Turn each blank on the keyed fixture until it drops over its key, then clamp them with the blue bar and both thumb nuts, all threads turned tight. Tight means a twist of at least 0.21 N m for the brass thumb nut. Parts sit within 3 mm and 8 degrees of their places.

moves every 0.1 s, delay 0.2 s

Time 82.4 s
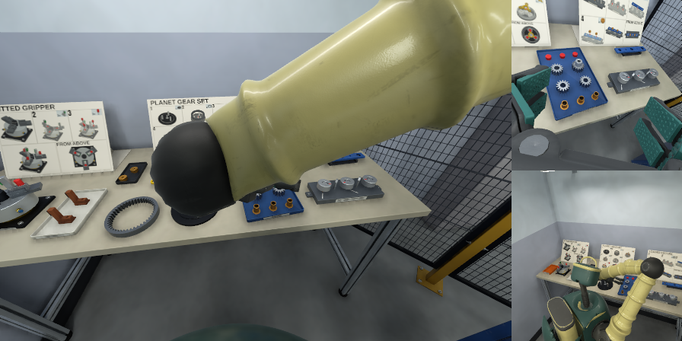C536 R508556329532555577593498463112e594466268 E523537

hold
R500498500
R500493500e500494500
R500487500e499486501
R499482500e499480501
R499478500e500479499
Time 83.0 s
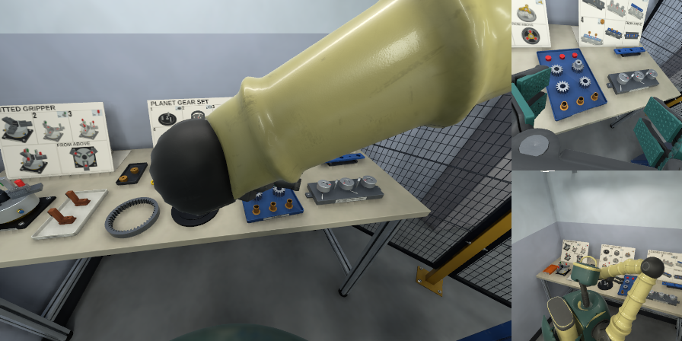C536 R508555329532555577593498463112e594467268 E523537

R500474500e502479497
R500476499e502479498
R500478500e501480499
R499480501e500480500
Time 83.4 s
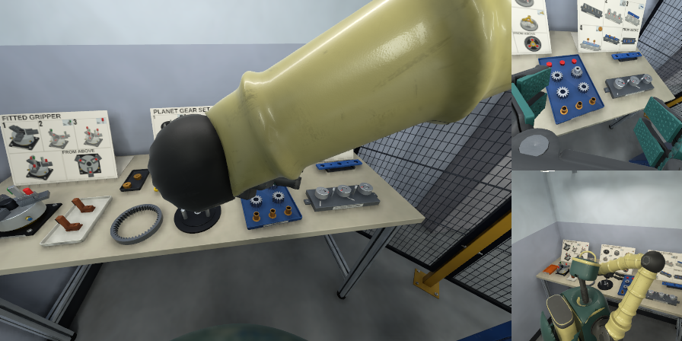C536 R508554329532555577593498463112e595466267 E523537

R499481500e499480501
R500481499e499480501
R500480500e500479500
R500480500e500480500
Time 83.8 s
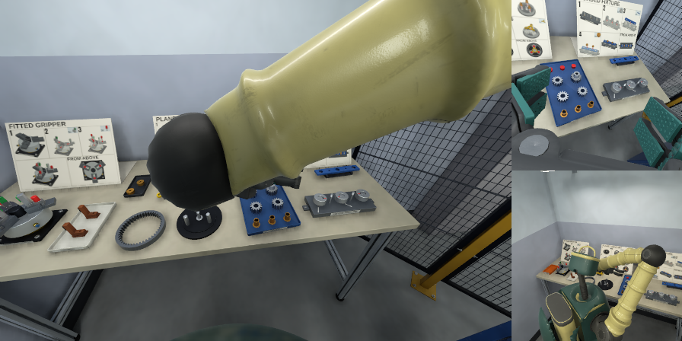C536 R508554329532555577593498463112e595466267 E523537

R500480500e500480500
R500479500e500479500
R500480500e499479500
R499480500e499479500
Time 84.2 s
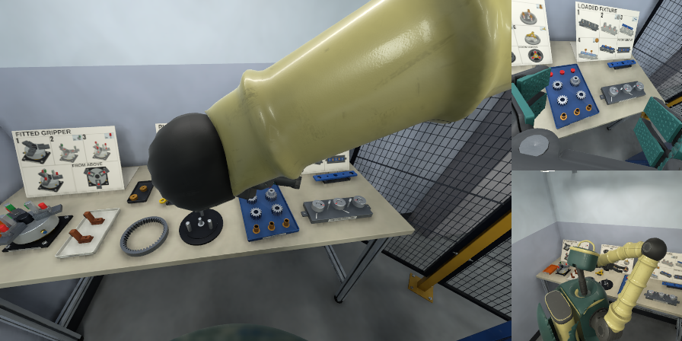C536 R508554329532555577593498463112e595466267 E523537

R499482500e499480502
R500486500e498482504
R500493500e498489503
hold
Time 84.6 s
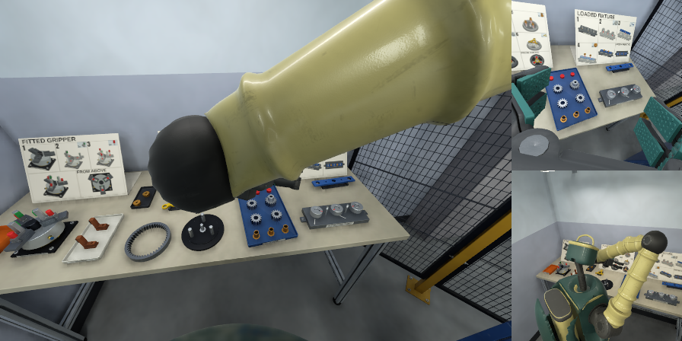C536 R508555329532555577593498463112e595466268 E523537

hold
hold
hold
R502502502499500500491
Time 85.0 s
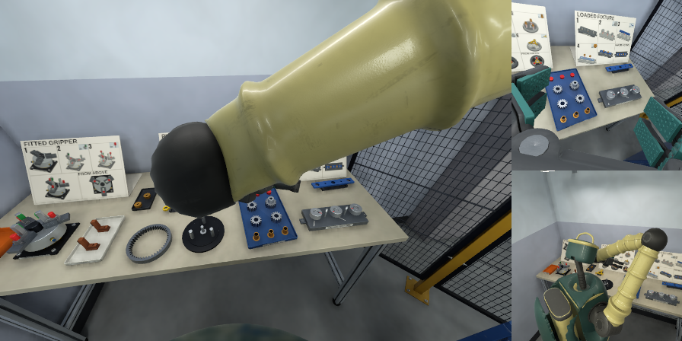C536 R508556329532555577593498463112e594466268 E523537

R512515511494497501500
R523530520489495503480
R531540526486494504500
R533542528485493504487
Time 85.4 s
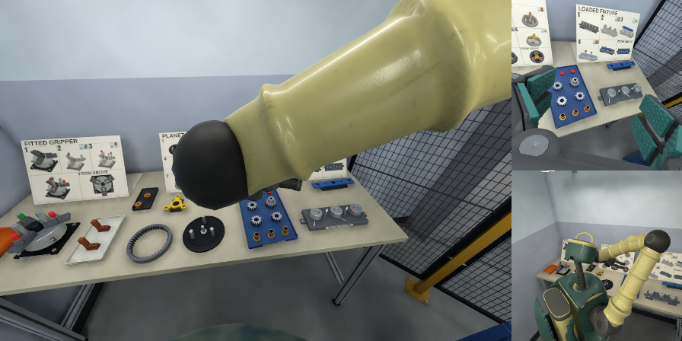C536 R512560333529560574594497466100e599469270 E523537

R531542528486492503500
R531542528489492502487
R533543528491492501500e540542512
R533543528493492500488e537541510
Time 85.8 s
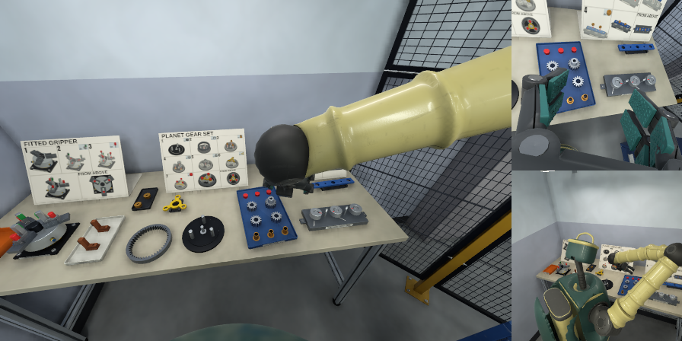C536 R525579345519576562597495477077e619486279 E523537

R533542528494492500500
R533542528493492500488
R532542528490492500500
R532541528487492501489
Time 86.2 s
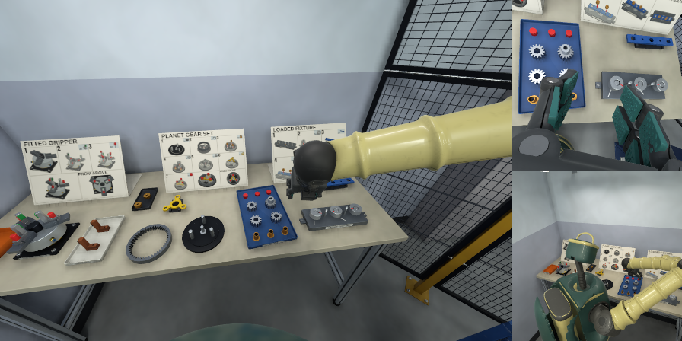C536 R540598358511583554599493489055e635503283 E523537

R531539527482493502500
R529537524478493502491e511534513
R526535522477493502500e506536518
R525533521478493502495
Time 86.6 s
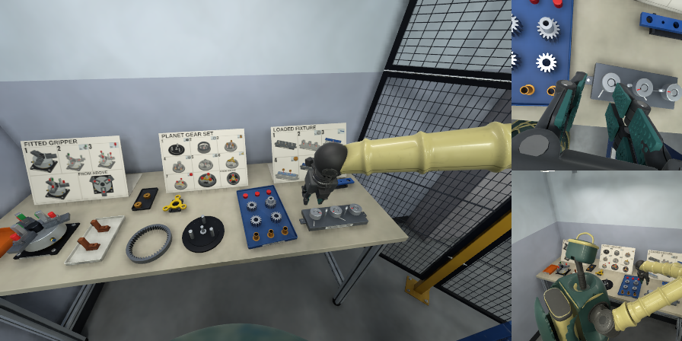C536 R554616370505594534600494502035e644518286 E523537

R520528517482495502500
R514522512487496501500
R506514506493498500500
R501507502
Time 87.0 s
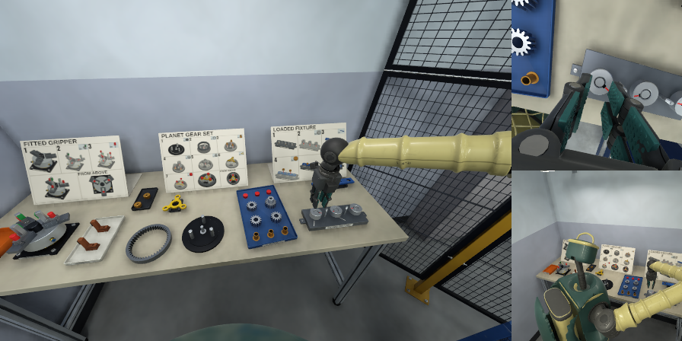C537 R564630378500600504599500512025e646533294 E523537

R500503499
hold
hold
hold
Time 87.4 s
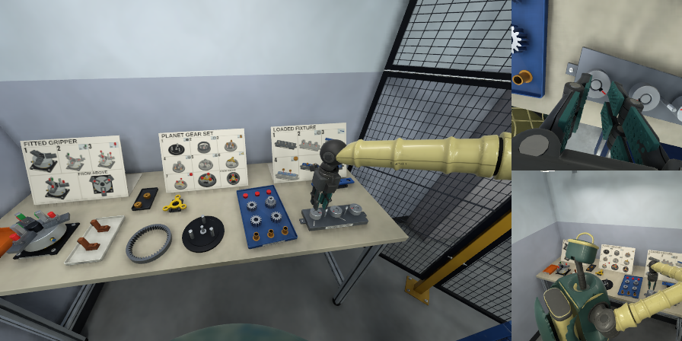C536 R565633379500600500599500513025e645536297 E523537

R499509500
R499517500
R499519501
R500516501
R500513499
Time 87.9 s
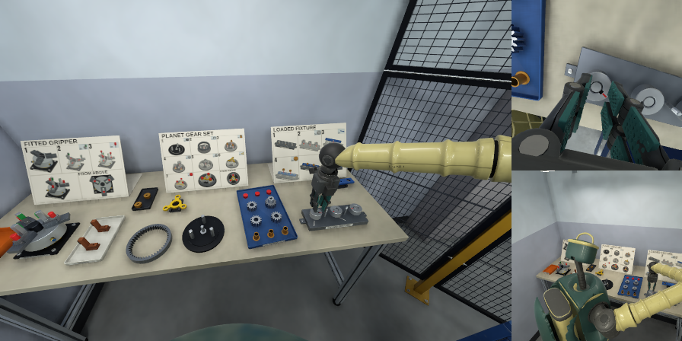C536 R565637379500600500599500513025e645538298 E523537

R499509499500503500500
R499504500500520500500
R499504500500538499500
R499504500500546499500e495493502
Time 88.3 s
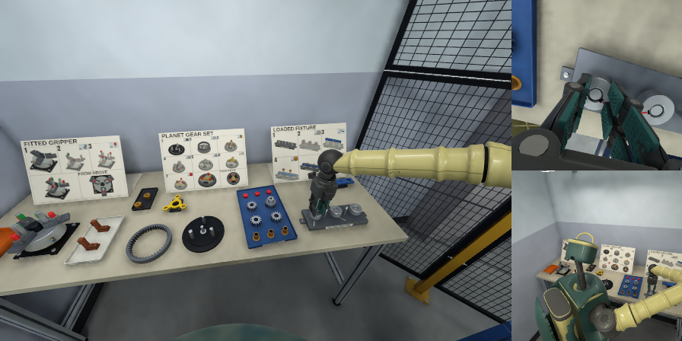C536 R565642379500600500600500508025e644540300 E523537

R500504501501548499500
R501504501501549500500
R500504500500548500500
R499504500500548499500
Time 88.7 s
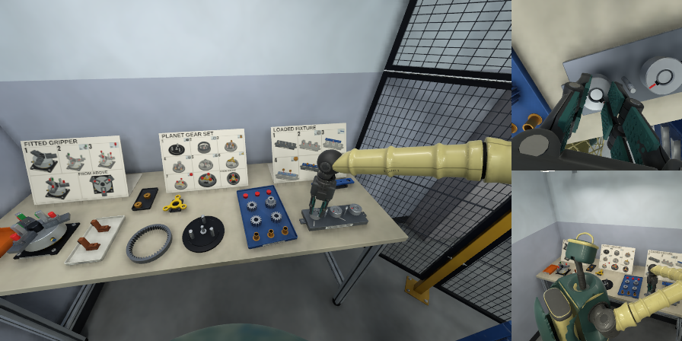C536 R565642379500600500587500450025e642537300 E523537

R500504501500548499500
R500504500501548500500
R500504501501545500500
R500502500500528500500e495494501
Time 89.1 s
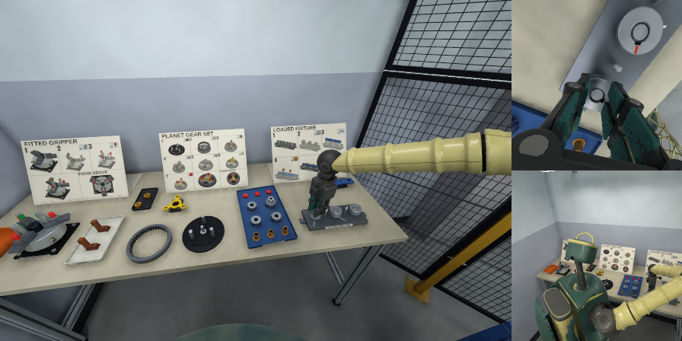C536 R565642379500600499531499405026e638531301 E523537

hold
hold
R500499500
R499497500
